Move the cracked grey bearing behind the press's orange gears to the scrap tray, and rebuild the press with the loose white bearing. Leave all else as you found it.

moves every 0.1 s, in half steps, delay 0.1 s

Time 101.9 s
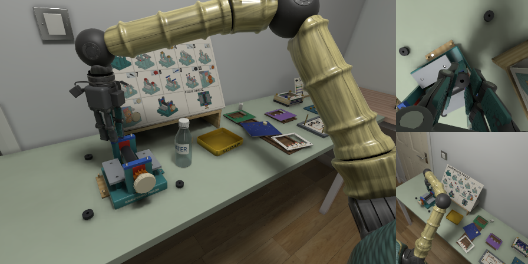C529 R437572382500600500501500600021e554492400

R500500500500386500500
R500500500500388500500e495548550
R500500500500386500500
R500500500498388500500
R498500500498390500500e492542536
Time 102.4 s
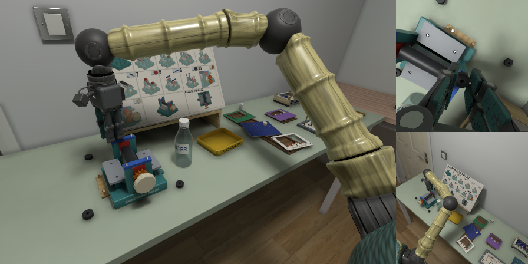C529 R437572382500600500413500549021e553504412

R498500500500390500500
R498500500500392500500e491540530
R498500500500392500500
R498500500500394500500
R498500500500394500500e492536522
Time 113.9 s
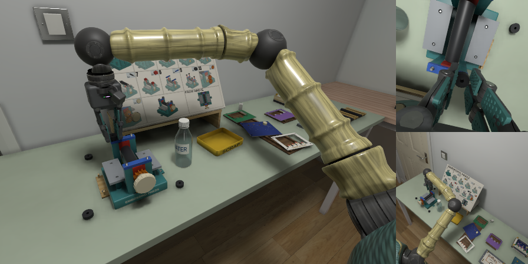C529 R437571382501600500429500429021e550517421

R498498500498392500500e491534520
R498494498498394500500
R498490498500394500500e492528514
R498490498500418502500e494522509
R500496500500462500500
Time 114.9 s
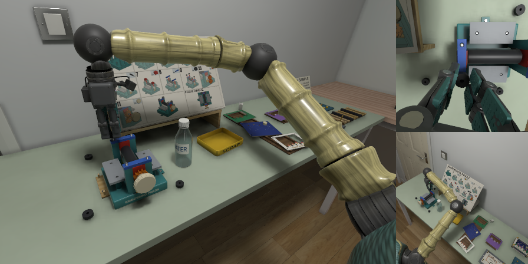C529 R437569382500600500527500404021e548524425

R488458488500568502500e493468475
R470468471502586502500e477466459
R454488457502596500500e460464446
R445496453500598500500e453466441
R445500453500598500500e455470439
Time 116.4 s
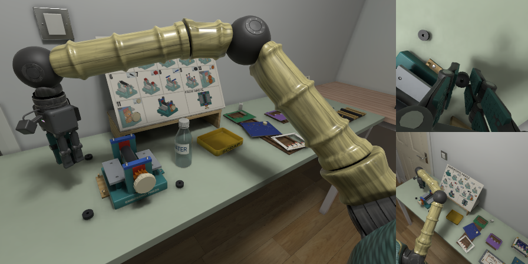C529 R414585363500600500426500567021e529506393

R500576500500536500500e485510497
R500570500e485520507
R500550500e489518506
R502530500e495510505
R502518498e496506503
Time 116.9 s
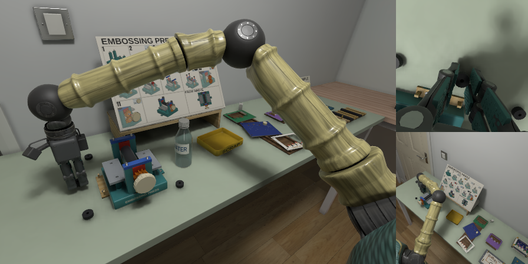C529 R415602363500600500445500584021e526509393

R500510500
hold
hold
R500500500
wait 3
R500500500500500500512
hold
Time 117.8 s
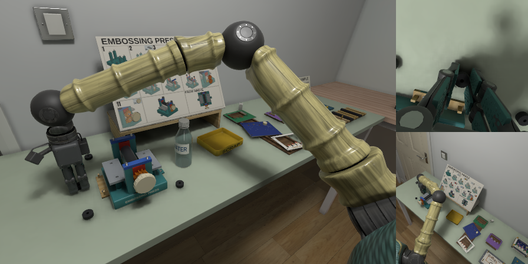C529 R415603363500600500445500583021e525510393

hold
hold
R500488498
R500464498
R500438500
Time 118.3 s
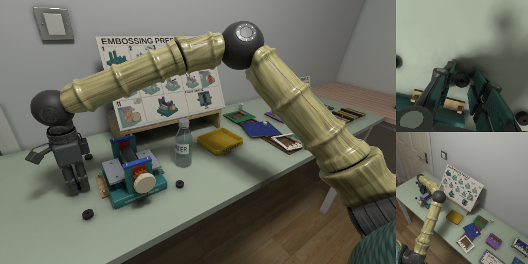C529 R415602363500600500445500583033e526509392

R502414500
R502400500e521472490
R505392503e521472490
R514400512e528472497
R535410526e544470510
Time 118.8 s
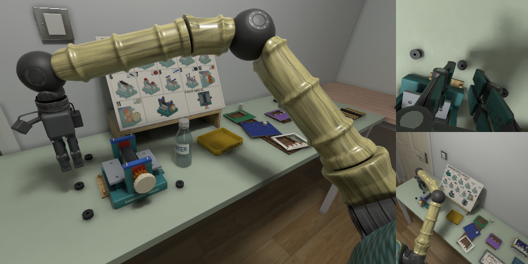C529 R415577363500600500445500584033e533501390

R556430543500500500497e562470528
R573458558e575478546
R581482567e581486557
R584496570e583492558
R576506560e574498550
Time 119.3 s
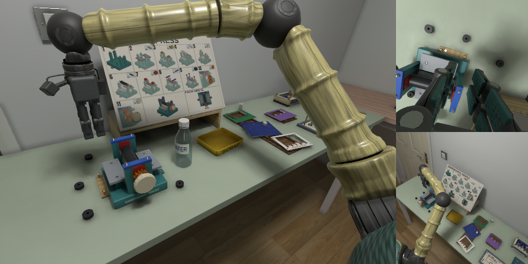C529 R433564378499600500445500584030e553495403

R554524541e547506538
R528534521e523508524
R510522508e506506509
Re498502500
hold
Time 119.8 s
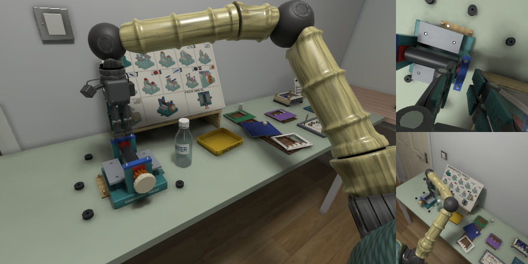C529 R443569386500600499445500583030e561497409

R500500498
R500508500502500500497
R500520498
R499528496500502500500
R500528498
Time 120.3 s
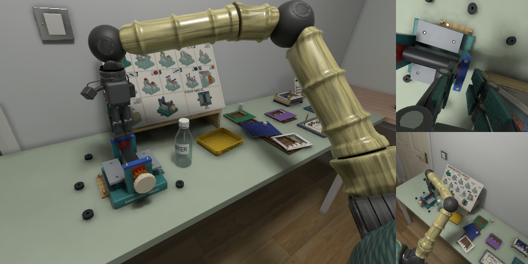C529 R443572385500600500445500584027e560497409

R500522500
hold
hold
R502498500500500500481
hold
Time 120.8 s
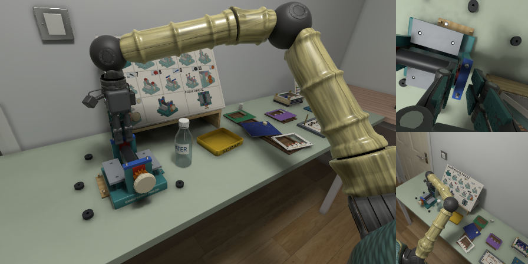C529 R443575385500600500446500584027e559497409

R500500498
hold
hold
hold
R500472500
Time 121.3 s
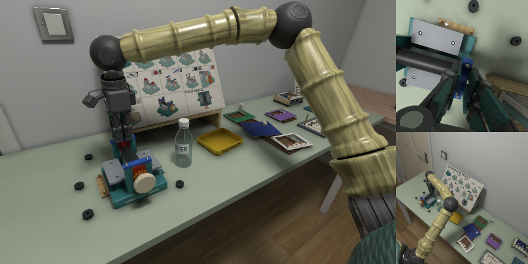C529 R443575385500600500446500584014e559497409

R494444499e501492492
R464438492e471494477
R424456485e434502459
R395484480e406516450
R389510479e396530449
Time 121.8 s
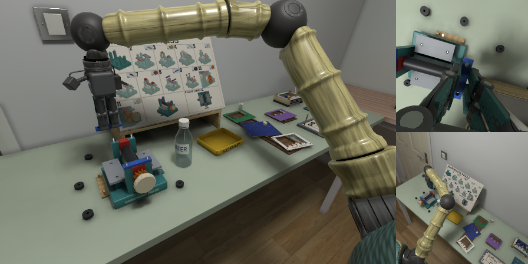C529 R429564383501600500446501584014e547498401

R403546483
R431582488
R462604494
R487614498e476536516
R500614500e484536523
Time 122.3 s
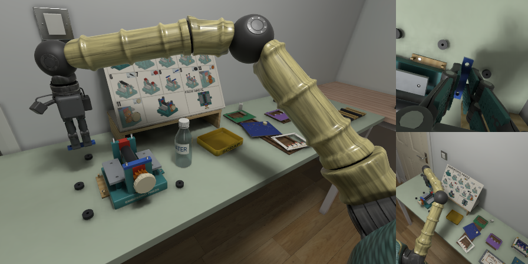C529 R413585381500600500446500584014e531508397

R502608500e483534519
R500580498e486526513
R500548500
R502526500
R502514500
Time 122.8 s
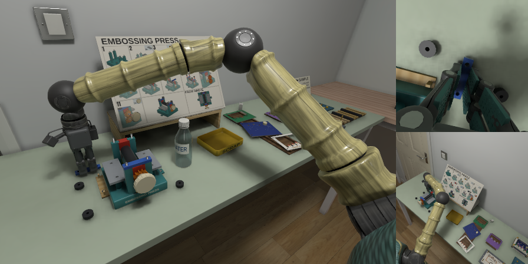C529 R413604380500600500446500584014e528514400

R500506500
hold
hold
R500500500
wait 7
R500500500500500500510
hold
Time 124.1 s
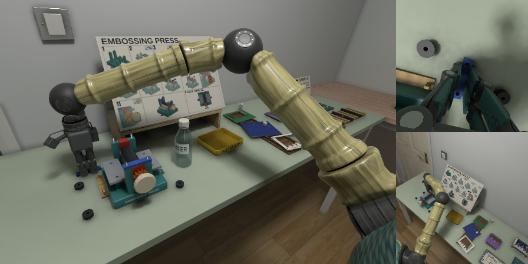C529 R413604381500600500446500584015e528514400

hold
hold
R500492498
R502468498
R502440498
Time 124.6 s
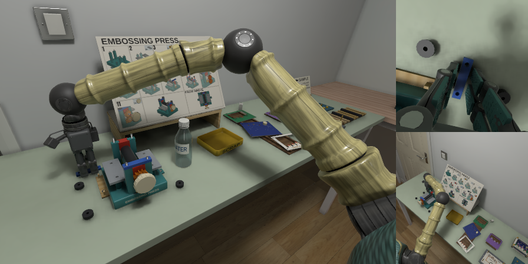C529 R413603381500600500446500584025e528513399

R502410498
R502394498e518470487
R505388495e518470487
R517392491e524466486
R543408478e543456492
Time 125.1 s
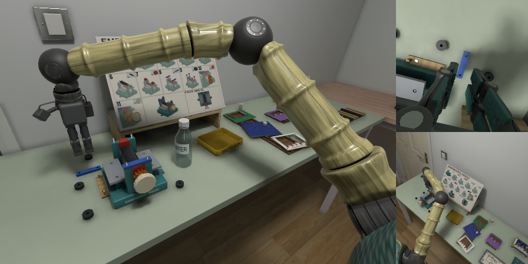C529 R414577380500600500446500584025e534504396

R567428466500500500506e562450503
R590456458e575452513
R601482454500500498500e580458518
R605496449e580464518
R606500447e580468516
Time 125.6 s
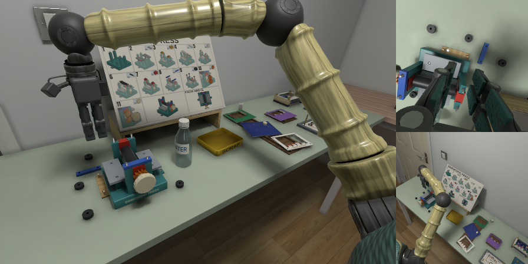C529 R436564370499600500446499584031e554492399

R607502449e580472514
R601506452e571478514
R575522464e549490514
R543534478e522498510
R519526491e507502507
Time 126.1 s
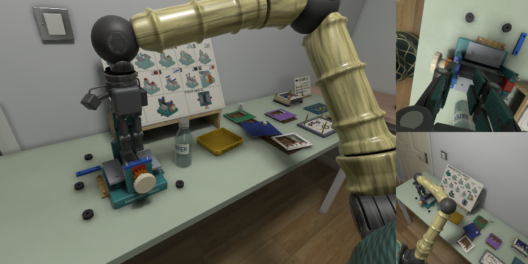C529 R460567358499600500446499584031e570487402

hold
R502500498
hold
hold
R500502500500500500496
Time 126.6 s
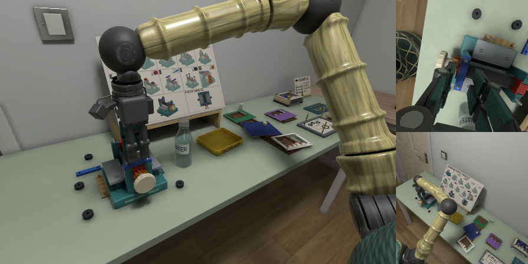C529 R462569357500600500446500584031e570487403

R500514500
R500528500
R500530500
R500524498
hold
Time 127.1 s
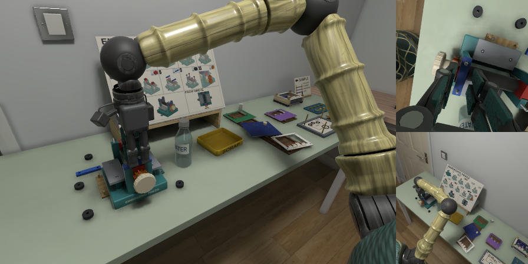C529 R462574357500600500446500584027e569488403

R500504500
hold
R502500500500500500482
hold
hold
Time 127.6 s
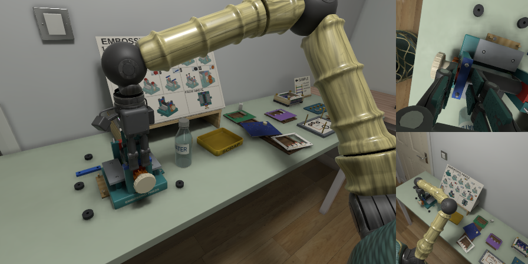C529 R462575357500600500446500584015e569488403

hold
hold
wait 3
R500472498
R506446499e518492497
R536440496e543488504
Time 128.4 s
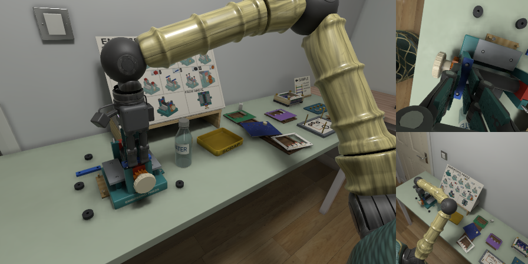C529 R462570357500600500446500584015e571487403

R572452491e569486512
R598478491e585492521
R608508489e583506534
R590550492e549540560
R564584495e508570582
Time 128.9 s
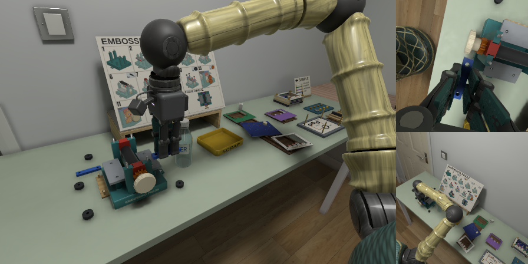C529 R486568355499600500446499584015e590488411

R530608499500498498500e479564565
R508612499e467540532
R501608496e464526515
R500600498e463520509
R500576500e471516507
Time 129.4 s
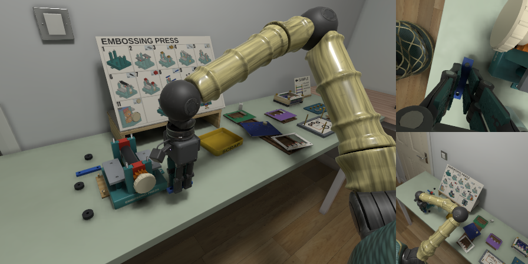C529 R490597355500600500445500583015e582500421

R500548500e483510505
R502526500e490506502
R500512500e496502501
Re498502500
hold
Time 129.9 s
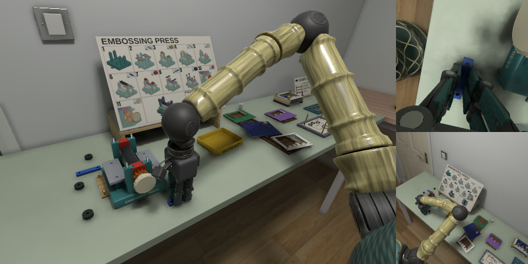C529 R490604355500600500445500583014e579501421

hold
R500500500
hold
hold
hold
R500500498500500500510
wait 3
R500490500
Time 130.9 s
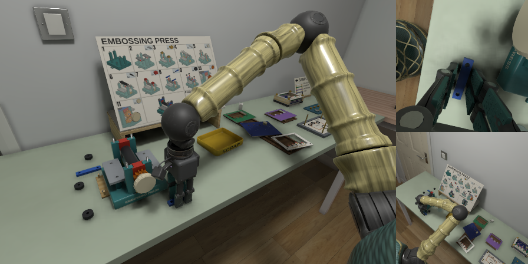C529 R490605355500600500445500583025e579501421

R500466500
R500438498
R500412498e532484494
R500400498e533484492
R498396500e530480489
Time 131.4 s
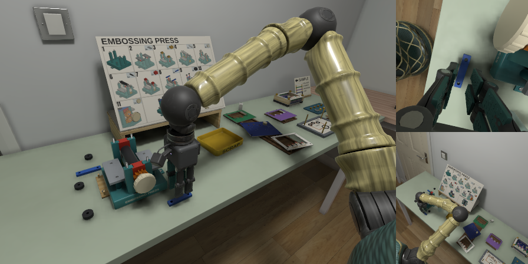C529 R490589355500600500445500583025e586498420

R488398500e517478483
R464406500e494476477
R436424503500500500507e466478469
R412456507e439486468
R400490510e421496469
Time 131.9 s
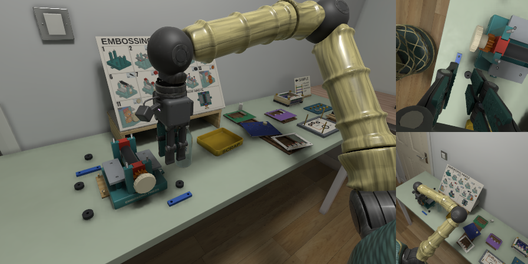C529 R480565355499600500445500583032e582492414

R402520509e416506474
R422542508e430512484
R460554503e457514496
R490552500e480512503
R500540500e491510506
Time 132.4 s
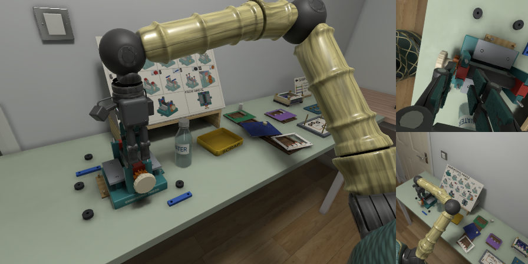C529 R462573357500600500445500583032e567495410

R500528500e495506505
Re496504503
hold
hold
R500500500500500500480
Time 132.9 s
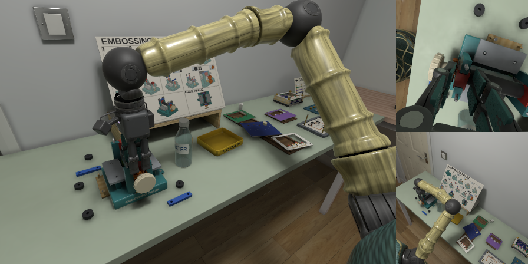C529 R462578357500600500445500583032e566496411

hold
hold
hold
hold
hold
R500474500
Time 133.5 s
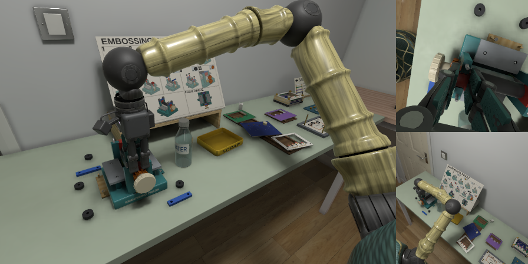C529 R462578357500600500445500583020e566496411

R500446500502502500500
R499422496e511480484
R496418487
R485438452
R473468415
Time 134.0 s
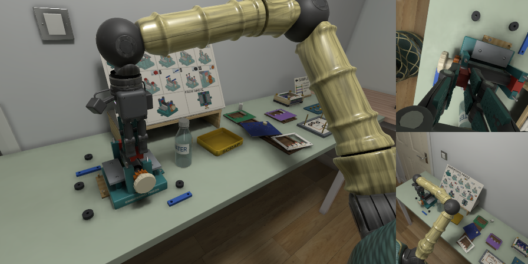C529 R461561355500600500446500584020e567490405

R467500396e443482441
R470526400
R479560429
R486588458
R495606483e463524507
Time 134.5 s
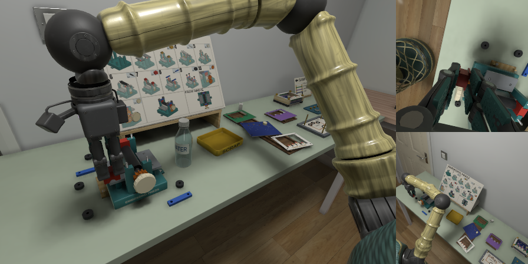C529 R454568332500600501446499584020e553488392

R497608496e466530516
R500604502
R502594500
R502568500
R500544500
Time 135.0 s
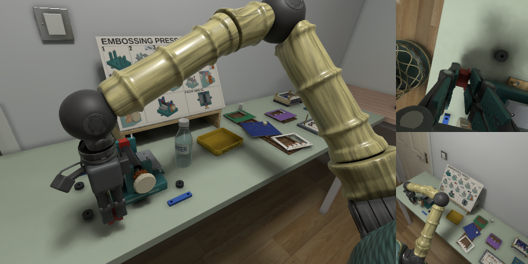C529 R453595331500600501446500584020e545494394

R500524500e491512508
R500514500e493510507
Re499504504
hold
hold
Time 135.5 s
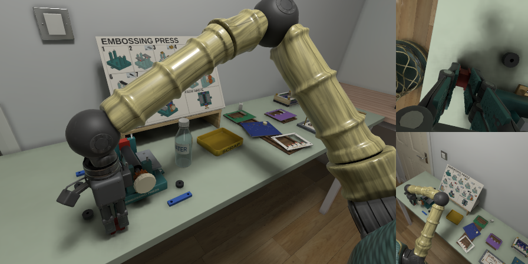C529 R453600331500600501446499584020e543495395

R500500500
hold
hold
hold
R500500500500500500510
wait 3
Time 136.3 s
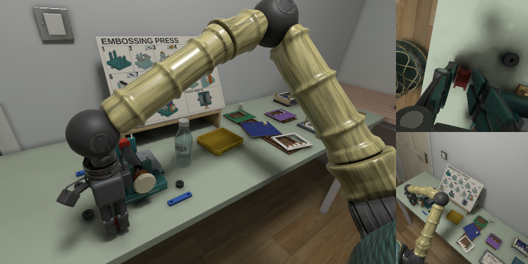C529 R453600331500600501446500584030e544495395

R500488500
R502462500
R502432500
R502404498e531478501
R499390504e533480502
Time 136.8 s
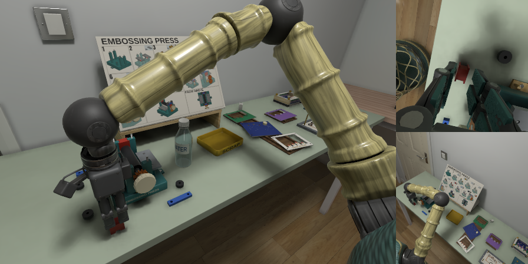C529 R454589331500600501446499584030e548492394

R496390521e535482504
R492404544
R485430578
R480460605
R476484618e517528548
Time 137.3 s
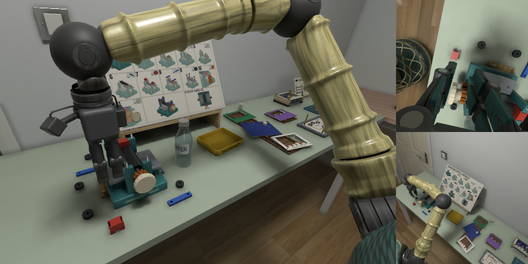C529 R451565344500600500446500584030e557490400

R476496618e511534549
R477502620e510532543
R478506616e509530537
R479514613e504532536
R482530595
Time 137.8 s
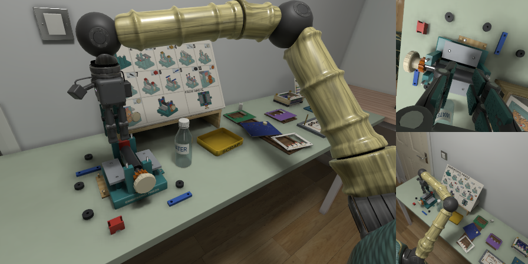C529 R445564376500600500446500584030e560500411

R489552551
R496560513
R500548498
R500528498500500500482
R500512500500500500500
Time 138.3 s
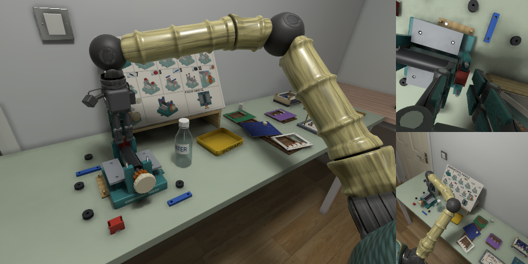C529 R443576386500600500446500584030e558504415

hold
hold
R500500500
hold
hold
R500474498e502498500
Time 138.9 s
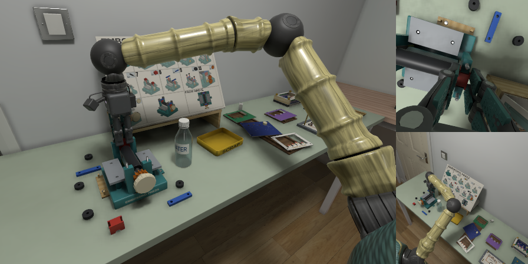C529 R443577386500600500446500584020e559504415

R500446498e505490495
R496420499e505480485
R484414501e494480477
R444440506e455492465
R402472511e417510456
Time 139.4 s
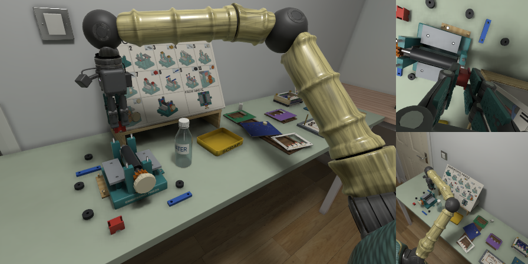C529 R438559386500600500446500584020e555500410

R382504513e398526451
R388522512e399538455
R412552509
R436584507
R467604506
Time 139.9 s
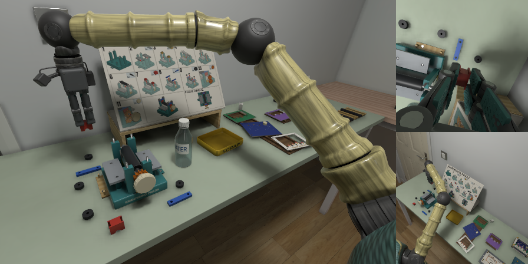C529 R412569389501600500446500584020e532510400

R490612502e488536522
R500612500e493536528
R500602500e492534522
R500574500
R502548500
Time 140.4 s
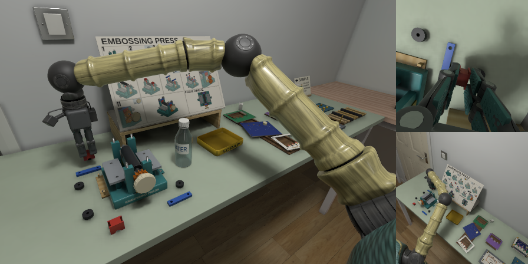C529 R411596390500600500446500584020e528519405

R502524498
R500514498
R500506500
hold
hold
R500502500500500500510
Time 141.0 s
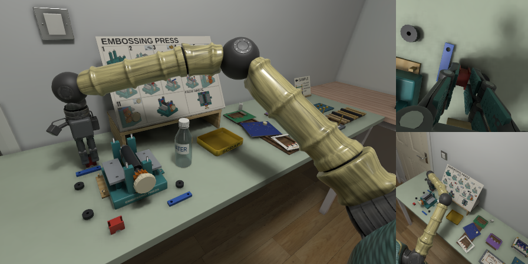C529 R411600390500600500446500584020e528520406

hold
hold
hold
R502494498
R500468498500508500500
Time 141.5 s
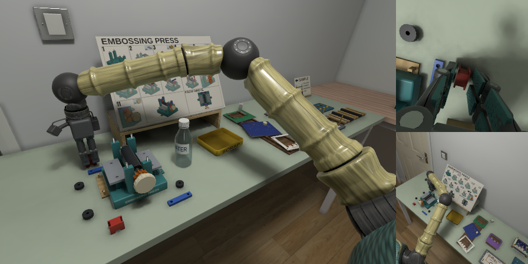C529 R411600390500600500446500584030e528520406

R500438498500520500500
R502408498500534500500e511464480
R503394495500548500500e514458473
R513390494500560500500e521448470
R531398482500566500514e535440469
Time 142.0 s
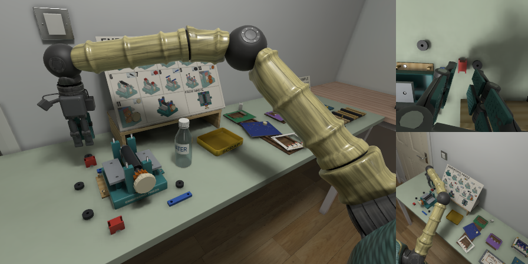C529 R412576389500600500480500598030e532509400

R561420469500568500500e558432482
R586450456500566500500e577428490
R599476452500562500500e588430493
R607492449500560498500e590436490
R606500447500556498500e589440488
